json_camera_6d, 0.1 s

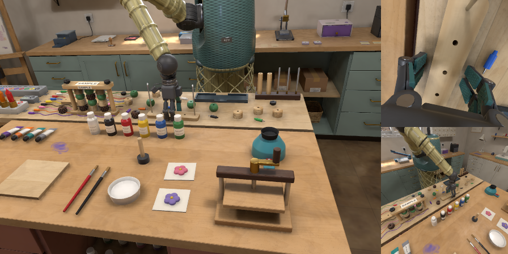R -79 -62 1305, 7 86 51, 25 -51 82, 80. Base. Camera 1467, -7 -86 -51
{"arm": {"position": [-0.079, -0.062, 1.305], "rotation": [-0.966, -0.067, 0.252, 0.250, -0.511, 0.823], "gripper": 0.080}, "base": [0.000, 0.000, 0.000]}

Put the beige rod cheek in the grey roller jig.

{"arm": {"position": [-0.078, -0.061, 1.305], "rotation": [-0.966, -0.067, 0.252, 0.250, -0.511, 0.823], "gripper": 0.040}, "base": [0.000, 0.000, 0.000]}
